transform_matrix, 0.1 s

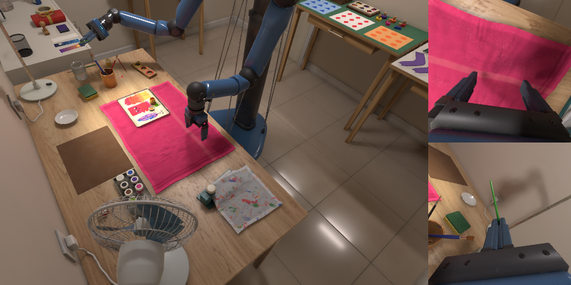R 665 -479 983, 94 27 -20, 30 -42 86, 4. L 531 201 802, 0 0 -100, 0 100 0, 94. Base. Camera 1043 797 1656, -47 -44 -76, -73 69 5
right matrix: -0.149 0.299 0.943 0.665 0.866 -0.421 0.270 -0.479 0.477 0.857 -0.196 0.983; gripper: 0.004
left matrix: -1.000 0.000 0.000 0.531 0.000 1.000 0.000 0.201 0.000 0.000 -1.000 0.802; gripper: 0.094
base: 0.000 0.000 0.000

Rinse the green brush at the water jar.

right matrix: -0.100 0.282 0.954 0.676 0.789 -0.562 0.248 -0.499 0.607 0.777 -0.166 0.979; gripper: 0.000
